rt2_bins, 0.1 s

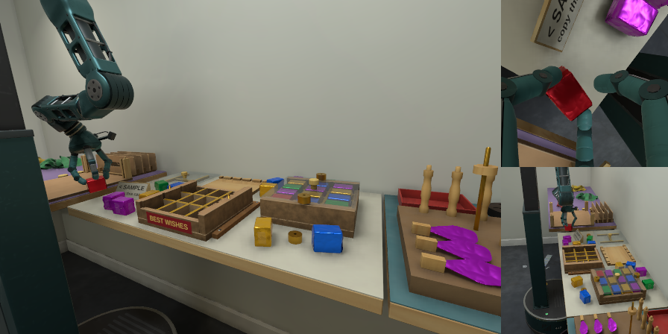R 127 36 85, -5 -31 -95, -99 -8 8, 46, tips 0 -36 152, 18 10 148, -32 19 152. Base. Camera -318 -777 261, 87 44 -21, 44 -90 -4

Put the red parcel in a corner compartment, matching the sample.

0 141 135 139 142 113 105 202 128 128 128 128 128 128 128 128 128 128 128 128
